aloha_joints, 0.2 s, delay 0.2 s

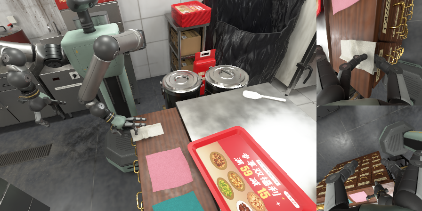R joints 142 50 -124 131 -76 28 0, 403 -252 181, 0 0 -100, -97 26 0, 56, tips 0 -37 145, 23 101 131, 0 36 147, -23 101 130. L joints 113 -18 -136 104 -75 11 -74, 464 114 0, 26 60 -76, 1 -79 -62, 9, tips 0 15 145, 23 -103 129, 0 -12 147, -23 -102 129. Torso joints 636. Camera 1073 215 729, -74 7 -67, 19 98 -11
[1.979, -0.313, -2.374, 1.824, -1.313, 0.186, -1.298, 0.07, 0.000, 0.015, 0.145, 0.023, -0.103, 0.129, 0.000, -0.012, 0.147, -0.023, -0.102, 0.129, 2.474, 0.878, -2.171, 2.290, -1.320, 0.494, -0.002, 0.44, 0.000, -0.037, 0.145, 0.023, 0.101, 0.131, 0.000, 0.036, 0.147, -0.023, 0.101, 0.130, 0.636]

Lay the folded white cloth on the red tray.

[1.987, -0.312, -2.367, 1.826, -1.317, 0.193, -1.300, 0.00, 0.000, 0.006, 0.145, 0.023, -0.102, 0.129, 0.000, -0.003, 0.147, -0.023, -0.102, 0.129, 2.474, 0.878, -2.171, 2.290, -1.320, 0.494, -0.002, 0.44, 0.000, -0.037, 0.145, 0.023, 0.103, 0.129, 0.000, 0.036, 0.146, -0.023, 0.103, 0.129, 0.636]
